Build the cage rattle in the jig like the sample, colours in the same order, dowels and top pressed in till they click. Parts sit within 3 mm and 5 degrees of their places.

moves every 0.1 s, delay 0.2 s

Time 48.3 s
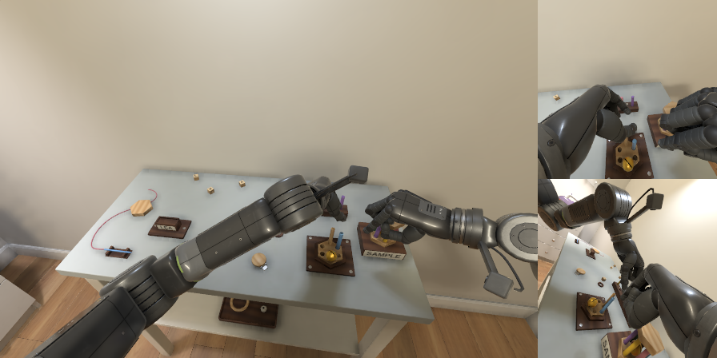C540 R549601327452582531431443545000t521544580i517547624m506544574r491533567l478538560e621598237 L538602344558581509508505400011t515471624i515435626m506455572r490459565l478460559e444603297 E508531

R500501492 L499500528500480499500
R500500493e504496494 L500503528501480499500
R501500494 L500506527501480500500e522489504
R501500495 L499513522501483500500e514487506
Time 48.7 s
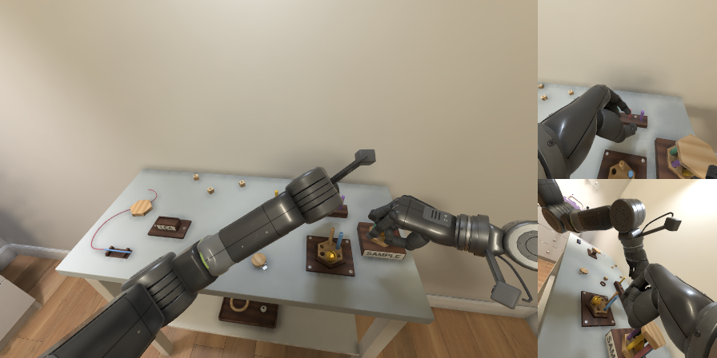C540 R550602324452582531431443545000t521544580i517547624m506544574r491533567l478538560e622598234 L538603356554581524534505406010t515471624i515435626m506456574r490460566l479461559e453601298 E508531

R500500496 L499521515501489500500e506493503
R499499497 L498524508500494499500e502502498
R499499497 L499521503e501506496
L499513500
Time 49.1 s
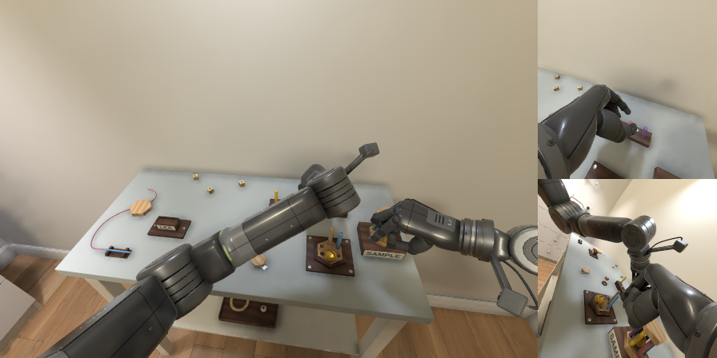C540 R550602322452582531431443545000t521544580i517547624m506544574r491533567l478538560e623597232 L537608366547580536555506416010t515471624i515435626m506456574r490460566l479461559e459597299 E508531

L499506499
R499499499
hold
hold
